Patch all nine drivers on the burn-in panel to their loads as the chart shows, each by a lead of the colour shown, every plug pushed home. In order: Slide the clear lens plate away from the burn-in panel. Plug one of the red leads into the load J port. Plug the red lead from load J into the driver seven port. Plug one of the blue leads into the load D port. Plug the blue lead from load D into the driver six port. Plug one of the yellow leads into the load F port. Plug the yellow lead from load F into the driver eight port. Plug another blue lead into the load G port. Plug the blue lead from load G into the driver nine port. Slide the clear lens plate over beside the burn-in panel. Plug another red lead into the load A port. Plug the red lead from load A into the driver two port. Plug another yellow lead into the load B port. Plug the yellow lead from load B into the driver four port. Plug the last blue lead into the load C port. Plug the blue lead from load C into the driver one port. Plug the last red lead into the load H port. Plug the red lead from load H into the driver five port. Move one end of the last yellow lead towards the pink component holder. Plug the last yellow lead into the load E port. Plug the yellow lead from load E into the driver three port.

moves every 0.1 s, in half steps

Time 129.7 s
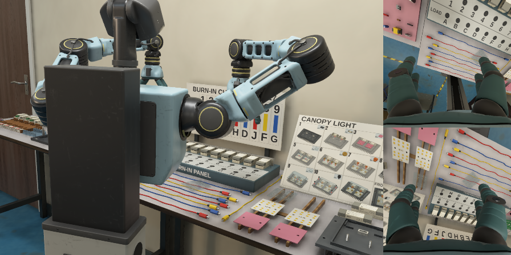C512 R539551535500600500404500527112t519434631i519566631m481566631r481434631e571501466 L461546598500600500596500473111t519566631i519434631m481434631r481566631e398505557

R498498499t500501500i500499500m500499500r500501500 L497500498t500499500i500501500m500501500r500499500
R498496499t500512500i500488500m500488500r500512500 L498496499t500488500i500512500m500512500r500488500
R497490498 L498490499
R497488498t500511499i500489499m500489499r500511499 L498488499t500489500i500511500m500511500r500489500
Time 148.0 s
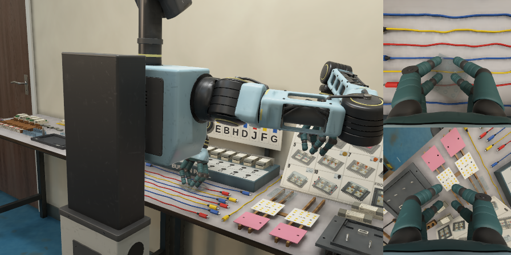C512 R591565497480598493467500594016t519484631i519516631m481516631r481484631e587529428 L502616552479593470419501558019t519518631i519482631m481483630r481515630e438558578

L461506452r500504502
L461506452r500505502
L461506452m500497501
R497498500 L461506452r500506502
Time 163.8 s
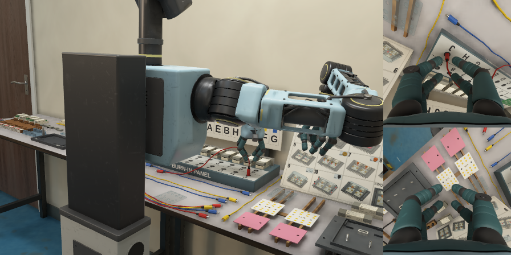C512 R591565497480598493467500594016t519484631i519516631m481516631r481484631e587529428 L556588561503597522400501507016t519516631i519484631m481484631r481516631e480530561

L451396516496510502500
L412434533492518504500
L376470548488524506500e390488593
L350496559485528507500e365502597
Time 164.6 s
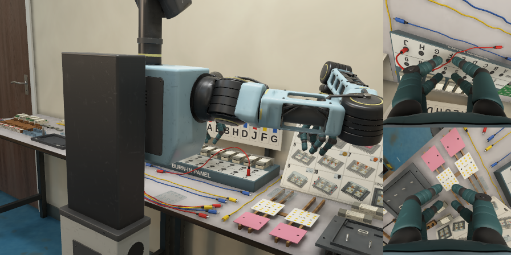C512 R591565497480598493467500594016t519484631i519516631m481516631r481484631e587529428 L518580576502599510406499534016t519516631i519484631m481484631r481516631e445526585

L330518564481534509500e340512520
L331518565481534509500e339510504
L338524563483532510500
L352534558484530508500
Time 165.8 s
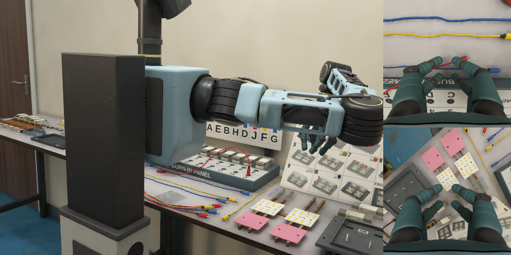C512 R591565497480598493467500594016t519484631i519516631m481516631r481484631e587530428 L479612591497600495419500558016t519516631i519484631m481484631r481516631e407536584

L498558496
L498546499
L496532495
L491516491
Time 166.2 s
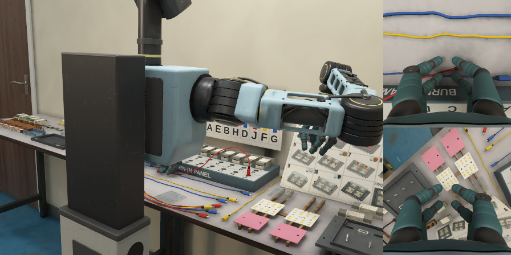C512 R591565497480598493467500594016t519484631i519516631m481516631r481484631e587530428 L479619591497600496419500558016t519516631i519484631m481484631r481516631e408539584

L484504481
L478498472
L476480465
L475452467
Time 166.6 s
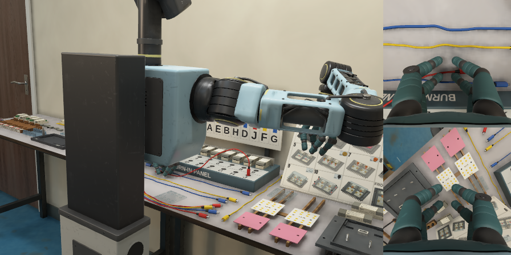C512 R591565497480598493467500594016t519484631i519516631m481516631r481484631e587530428 L476618587497600496419500558016t519516631i519484631m481484631r481516631e405539583

L478416469
L480390473
L484384478
L486398482
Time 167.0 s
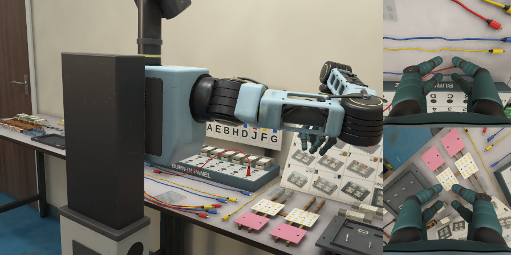C512 R591565497480598493467500594016t519484631i519516631m481516631r481484631e587530428 L473602582498600496419500558016t519516631i519484631m481484631r481516631e399534581

L491426489
L495458494
hold
hold
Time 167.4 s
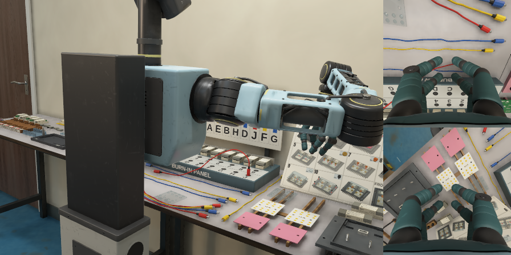C512 R591565497480598493467500594016t519484631i519516631m481516631r481484631e587530428 L472595582497600496419500558016t519516631i519484631m481484631r481516631e398532581

hold
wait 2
R482502511500502503500t500497500i500503500m500503500r500497500 L494494501500498500500
R463506527500504507500 L489488505499494502500
R431512554498508513500 L482478511497488500500
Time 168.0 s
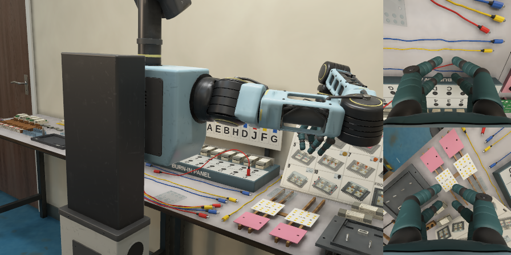C512 R590565498480598493467500595018t519482631i519517631m481517631r481483631e588530429 L472594582497600496418500558016t519516631i519484631m481484631r481516631e397531581

R406516575498512520500 L475472517496484502500
R387520591498514523500e514528582 L471466519494480501500
R378522597498516526500 L470462520493478503500
R372522598498516526500 L470460520494478501500
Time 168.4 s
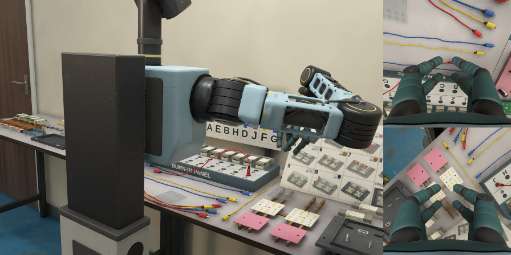C512 R576568510470595493473498596022t519481631i519519631m481519631r481481631e590534441 L468590584497600493414501550016t519516631i519484631m481484631r481516631e394530579

R371522599498516526500 L468462521495478504500
R370524601498516526500 L468462521496478502500
R372524602497516528500 L468462521495476504500
R372524602499516529500 L469462522493476503500
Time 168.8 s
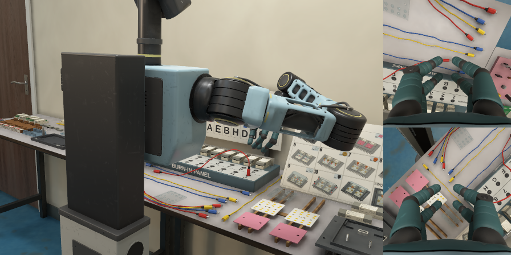C512 R553572528455589494483497598022t519481631i519519631m481519631r481481631e589541457 L463583588497599490407501538016t519516631i519484631m481484631r481516631e390528577

R373524600500516527500e471536598 L470460520493478503500
R373526600500518527500e465536593 L470460520494478501500
R373526600500518527500e457534593 L470460520496478502500
R374526599500518527500 L470460520496478502500
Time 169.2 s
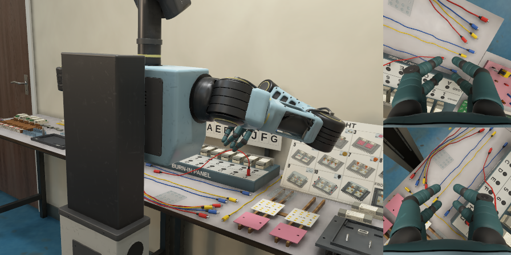C512 R535576542443582497491497600022t519481631i519519631m481519631r481481631e584546473 L459578591497599486404501528016t519516631i519484631m481484631r481516631e387527575

R374526599498518526500 L470462520495478504500
R374526599498518526500 L470462520493478503500
R374526599500518527500 L469462522493478503500
R377526598501518526500 L470462520493478503500
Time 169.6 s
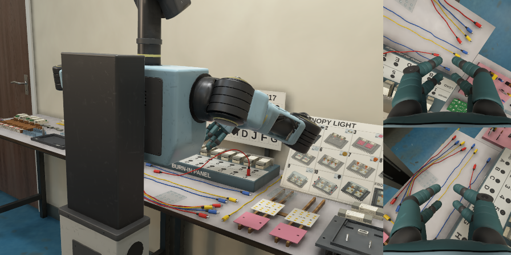C512 R512580561431572501501499600022t519481631i519519631m481519631r481481631e574552488 L454571596498598482401501514016t519516631i519484631m481484631r481516631e385526574

R382524595500516524500 L471462519496478502500
R399520578500514520500e427516560 L477468515496482502500
R423516558501512516500e443510545 L482476511499486502500
R455510534 L491484506499492502500
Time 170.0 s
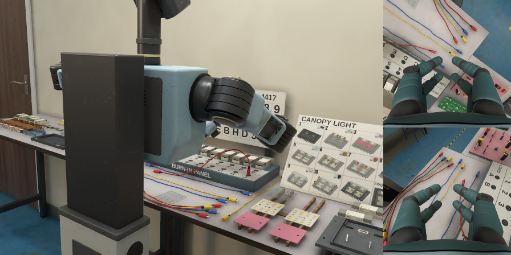C512 R495583574423564506508501600022t519481631i519519631m481519631r481481631e562555498 L449566599499598480400500503016t519516631i519484631m481484631r481516631e384525573

R478504516
hold
R500500500502502501500
hold
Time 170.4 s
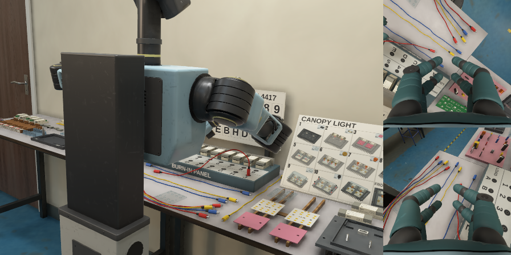C512 R492584577422562508510500600022t519481631i519519631m481519631r481481631e560556500 L449565599499598479400500502016t519516631i519484631m481484631r481516631e384525573

hold
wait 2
R504498495 L502498494
hold
hold
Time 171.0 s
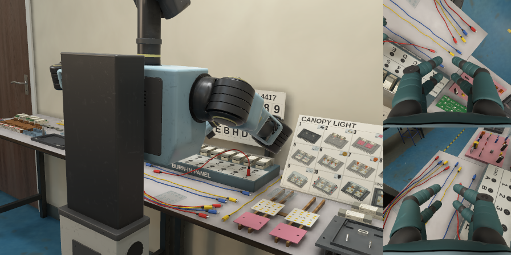C512 R493584577422562508510500599022t519481631i519519631m481519631r481481631e560556499 L449565599499598479400500502016t519516631i519484631m481484631r481516631e384525573

hold
hold
R493508503501506506500t500501500
R486518509505516511500
R471536519509530521500
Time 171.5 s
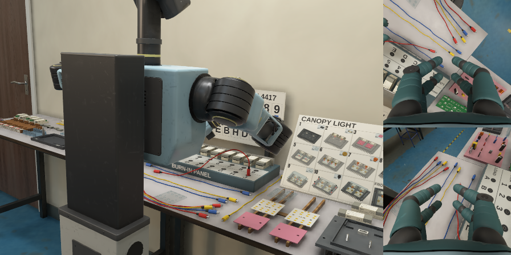C512 R492585577421561509512500599021t519481631i519519631m481519631r481481631e560557499 L449565599499598479400500502016t519516631i519484631m481484631r481516631e384525573

R461550526513542529500
R452564532515552538500
R450570535516558539500
R447574536516558539500
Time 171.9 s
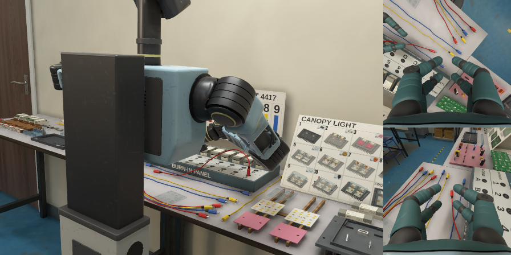C512 R485594583417544534537498593021t519482631i519519631m481519631r481481631e556569492 L449565599499598479400500502016t519516631i519484631m481484631r481516631e384525573

R448574534516552536500
R457576528515540531500
R464576523511528523500
R475566517508518513500
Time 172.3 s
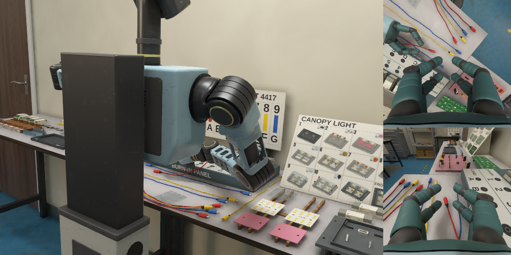C512 R478605589421526556558499582021t519482631i519519631m481519631r481481631e544581486 L449565599499598479400500502016t519516631i519484631m481484631r481516631e384525573

R483552510504510508500
R489530505
hold
hold
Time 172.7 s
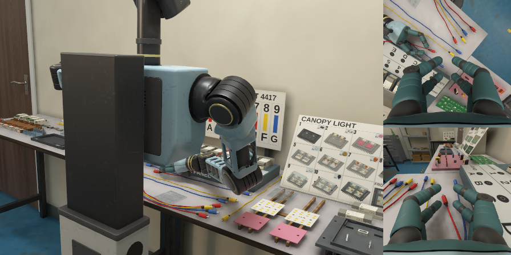C512 R475611591423523559561500579021t519482631i519519631m481519631r481481631e537583485 L449565599499598479400500502016t519516631i519484631m481484631r481516631e384525573

hold
hold
R497508500500498500500
R493516503502496501500
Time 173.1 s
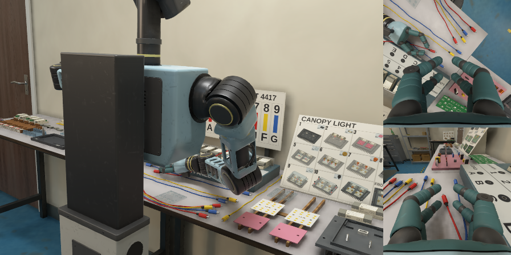C512 R475612591423523559561500579021t519482631i519519631m481519631r481481631e537583486 L449565599499598479400500502016t519516631i519484631m481484631r481516631e384525573

R491526506502494501500
R489530505
R492528504500496500500
R494522501t500506500i500495500m500495500r500505500
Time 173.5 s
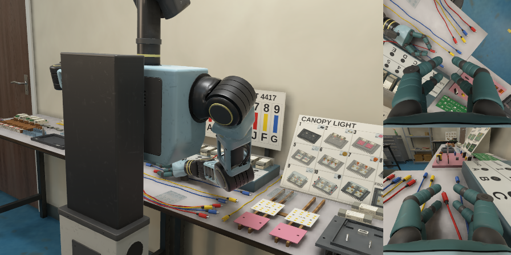C512 R473617592421522557559500581020t519482631i519519631m481519631r481481631e532582488 L449565599499598479400500502016t519516631i519484631m481484631r481516631e384525573

hold
Rt500506500i500495500r500505500
Rt500506500i500495500m500494500r500505500
Rt500506500i500495500r500506500
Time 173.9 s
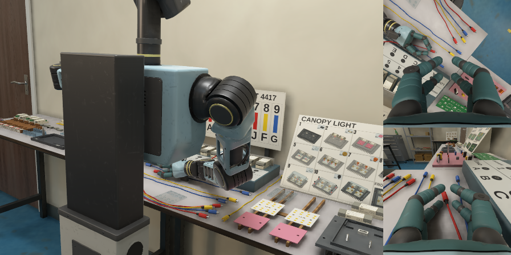C512 R473617592421522557558500581008t519489631i519513631m481517632r481484632e531582489 L449565599499598479400500502016t519516631i519484631m481484631r481516631e384525573

Rt500506499i500495500m500493499r500506499
Rt500506500i500495500m500493499r500507499
Rt500505500i500495500m500493499r500507499
Rt500505500i500495500m500493499r500507499
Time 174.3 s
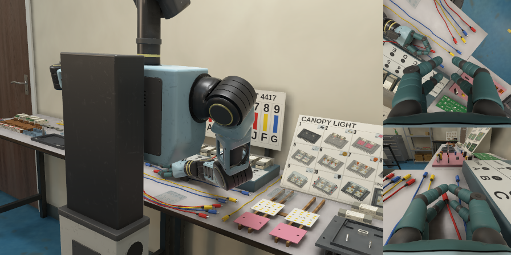C512 R473617592421522557558500581000t519496632i519509632m481513632r481489632e531582490 L449565599499598479400500502016t519516631i519484631m481484631r481516631e384525573

R500500497i500494499m500493499r500507499 L501498498
R502488497498500499500i500493499m500493499r500507499
R511466495497494493500i500492499m500492499r500507499e536490504
R525440496495486489500t500504498i500495497m500496498r500503498e562476513
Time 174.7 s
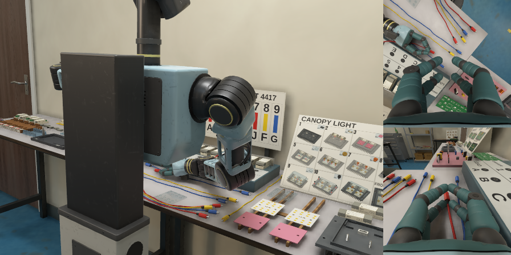C512 R474615592420524556557499582000t519496633i519508633m481511633r481492632e533582489 L449565599499598479400500502016t519516631i519484631m481484631r481516631e384525573

R555412493491472479500t500511495i500485493m500486494r500513494e589448530
R583396488488460469500t500519489i500473483m500474485r500525485e598422546
R605384485484450461500t500526483i500463473m500464475r500535475e593396560
R613382483483446455500t500526482i500461471m500463473r500537473e573378570
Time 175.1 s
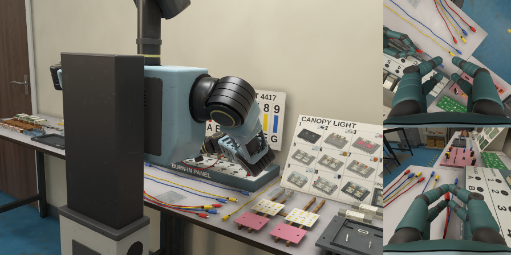C512 R486600591416540537539497592000t519498631i519508632m481509632r481493631e548572495 L449565599499598479400500502016t519516631i519484631m481484631r481516631e384525573

R612388485485444452500
R605400488490444449500
R593422491500446443500t500525483
R584444494509448440500
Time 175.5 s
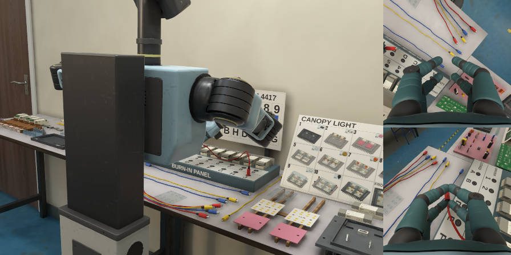C512 R503586589424564511509494599000t519498631i519508632m481509632r481493631e554553505 L449565599499598479400500502016t519516631i519484631m481484631r481516631e384525573

R575462495516450437500
R572472496520450438500
R571476497521450436500
R571478497521450436500
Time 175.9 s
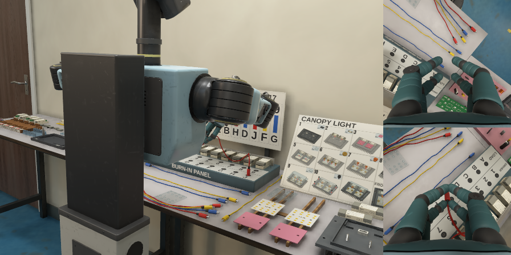C512 R514582589448585502479485597000t519498631i519508632m481509632r481493631e552540511 L449565599499598479400500502016t519516631i519484631m481484631r481516631e384525573

R571480497521450436500
R573482498521450436500
R574484497524450436500
R577486496523450438500
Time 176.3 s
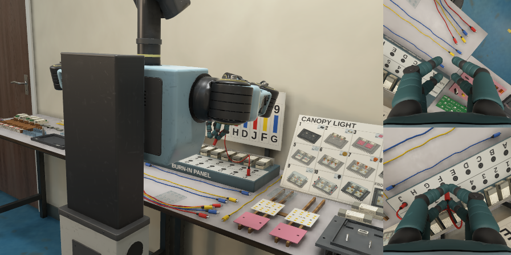C512 R525580589475597502452486587000t519498631i519508632m481509632r481493631e552532512 L449565599499598479400500502016t519516631i519484631m481484631r481516631e384525573

R577488496523452438500e531468485
R574494500521454441500e529470484
R564512504518462451500
R551534508511472464500
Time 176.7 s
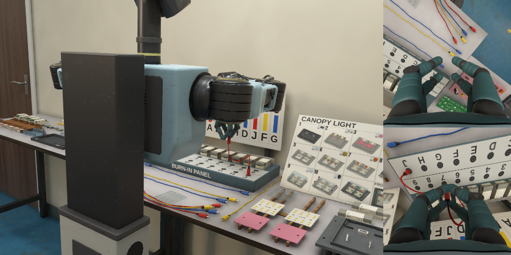C512 R538580590508599513428497569000t519498631i519508632m481509632r481493631e557528509 L449565599499598479400500502016t519516631i519484631m481484631r481516631e384524573

R536546509507484480500
R521546508
R511532505
hold
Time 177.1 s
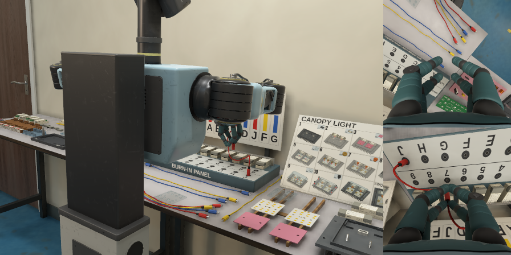C512 R542587592513598515424500565000t519498631i519508632m481509632r481493631e557531509 L449565599499598479400500502016t519516631i519484631m481484631r481516631e384524573

R501504498501500498500
hold
R501500496
hold
hold
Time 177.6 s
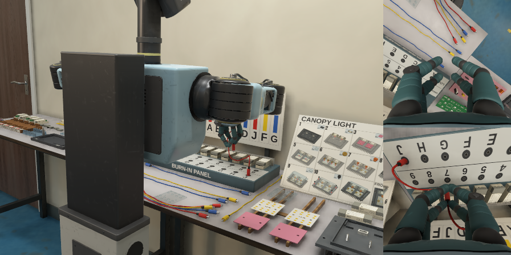C512 R542587592513598515424500565000t519498631i519508632m481509632r481493631e557531509 L449565599499598479400500502016t519516631i519484631m481484631r481516631e384524573

hold
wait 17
R494500491502500501500
R489500482503500502500
R480502470506500505500
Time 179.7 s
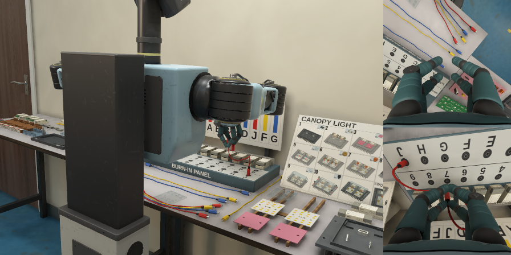C512 R541588590513598516424499565000t519498631i519508632m481509632r481493631e558531509 L449565599499598479400500502016t519516631i519484631m481484631r481516631e384524573

R474504461508500506500
R476514465508500506500
R485526477506500505500
R501542496
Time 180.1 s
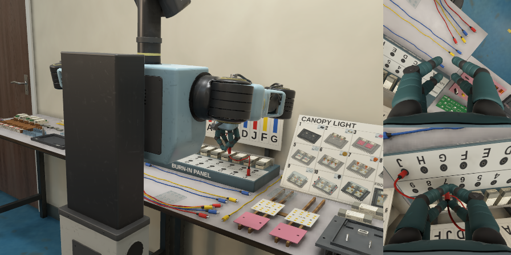C512 R538590586510597521424494565000t519498631i519508632m481509632r481493631e563533505 L449565599499598479400500502016t519516631i519484631m481484631r481516631e384524573

R512552511
R520550520
R522540521
R520528517
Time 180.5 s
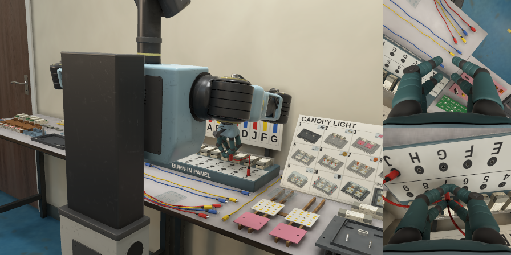C512 R541598589510597520424494565000t519498631i519508632m481509632r481493631e561537506 L449565599499598479400500502016t519516631i519484631m481484631r481516631e384524573

R515520513
R510514510
R506510505
R504508501
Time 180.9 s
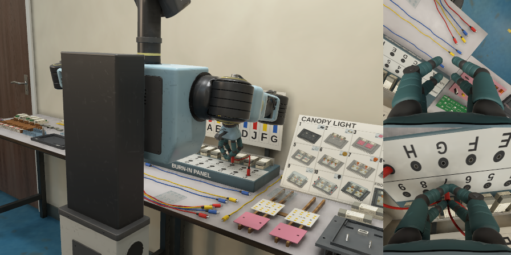C512 R542600591510597520424494565000t519498631i519508632m481509632r481493631e559538507 L449565599499598479400500502016t519516631i519484631m481484631r481516631e384524573

R501508498
R500508497
R500510497
R501512498
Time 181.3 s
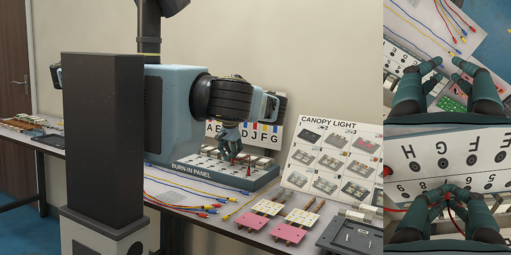C512 R542602591510597521424494565000t519498631i519508632m481509632r481493631e559539507 L449565599499598479400500502016t519516631i519484631m481484631r481516631e384524573

R501512498
hold
hold
hold
hold
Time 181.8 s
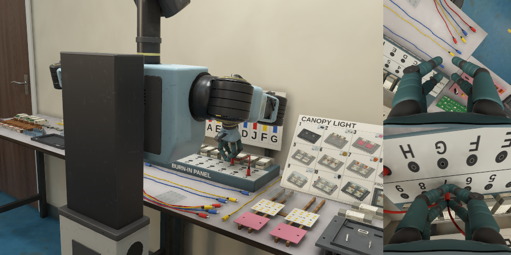C512 R542602591510597521424494565000t519498631i519508632m481509632r481493631e559539507 L449565599499598479400500502016t519516631i519484631m481484631r481516631e384524573

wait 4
R502510497
R502512497
R501516496
R501520496499500502500
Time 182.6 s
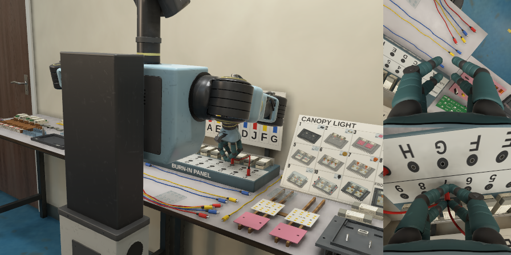C512 R542602592510597522424494565000t519498631i519508632m481509632r481493631e559540507 L449565599499598479400500502016t519516631i519484631m481484631r481516631e384524573

R501522496
R502524497
hold
hold
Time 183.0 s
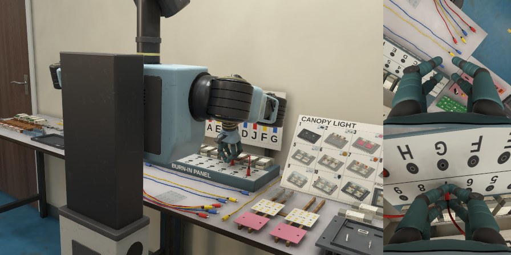C512 R542604591510597522424493565000t519498631i519508632m481509632r481493631e559540507 L449565599499598479400500502016t519516631i519484631m481484631r481516631e384524573

R502512497m500463474e498498503
R502508497
R502504497
R502500497
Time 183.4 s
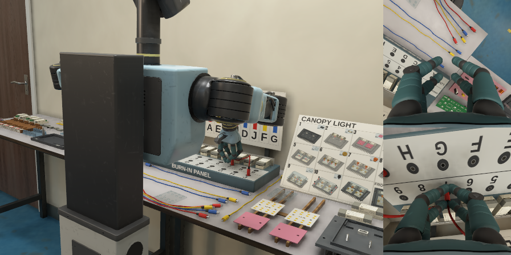C512 R542604591510597522424493565000t519498631i519508632m481509632r481493631e559539507 L449565599499598479400500502016t519516631i519484631m481484631r481516631e384524573

hold
hold
hold
hold
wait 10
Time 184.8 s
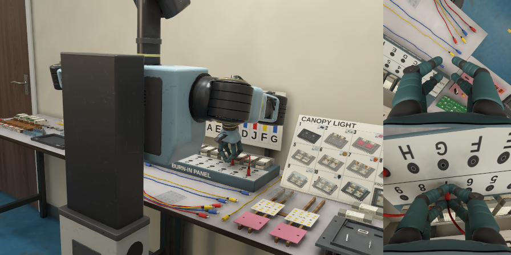C512 R542603591510597521424493565000t519498631i519508632m481509632r481493631e559539507 L449565599499598479400500502016t519516631i519484631m481484631r481516631e384524573

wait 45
Ri500462471m500464474r500535474
Rt500516489i500471481m500472482r500526483
Rt500499497i500491493m500490494r500507495
Rt500487500i500506499m500505499r500493500
Rt500488500i500509499m500507499r500490500
Ri500509501m500507500r500490501
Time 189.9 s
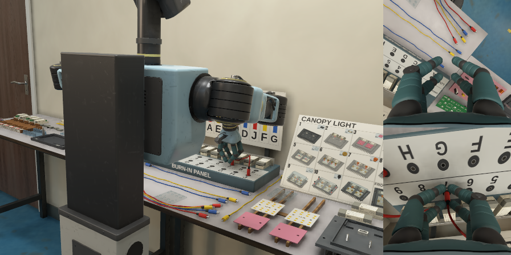C512 R542604591510597521424494565006t519488631i519511631m481513630r481489631e559539507 L449565599499598479400500502016t519516631i519484631m481484631r481516631e384524573

Rr500494500
Rm500501500r500498500
R500492497r500501500
R500468497m500499500r500501500
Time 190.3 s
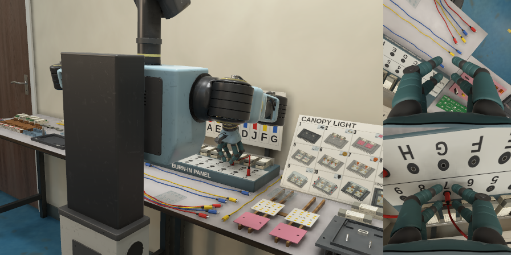C512 R542604591510597521424494565015t519485631i519516631m481517631r481483631e559539507 L449565599499598479400500502016t519516631i519484631m481484631r481516631e384524573

R500438497
R500398497
R501372496
R501370496
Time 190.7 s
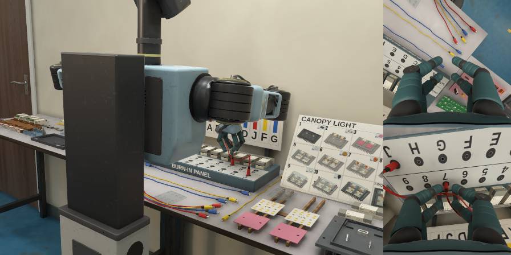C512 R542591591510597521424493565015t519484631i519516631m481516631r481484631e561534506 L449565599499598479400500502016t519516631i519484631m481484631r481516631e384524573

R501388496
R500426497e496460505
R500460497
hold
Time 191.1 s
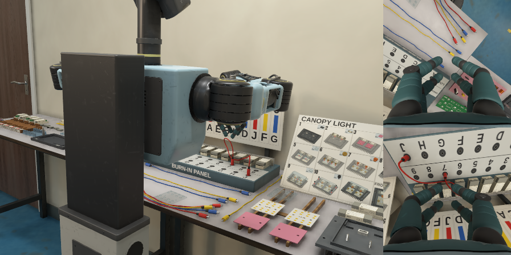C512 R542577591510597521424493565015t519484631i519516631m481516631r481484631e561527507 L449565599499598479400500502016t519516631i519484631m481484631r481516631e384525573

hold
hold
hold
B501504500
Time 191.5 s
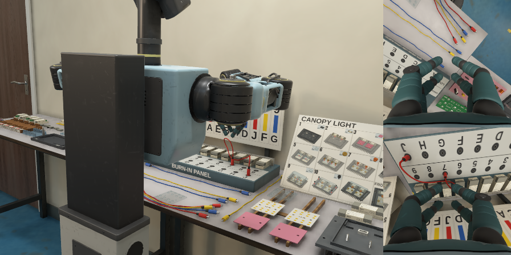C512 R542576591510597521424494565015t519484631i519516631m481516631r481484631e561526507 L449565599499598479400500502016t519516631i519484631m481484631r481516631e384525573

B503514500
B506528499
R495500504 B509540499
B510546499
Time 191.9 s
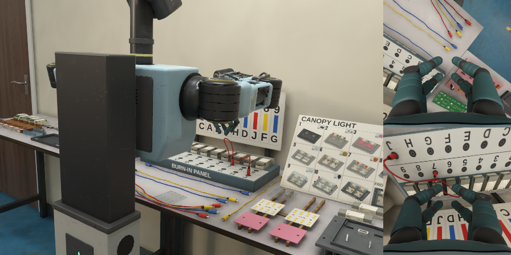C512 R534576600509597521424493565015t519484631i519516631m481516631r481484631e554526514 L441565608499598480400499502016t519516631i519484631m481484631r481516631e377525581

B509545500
B507537500
B505523500
hold
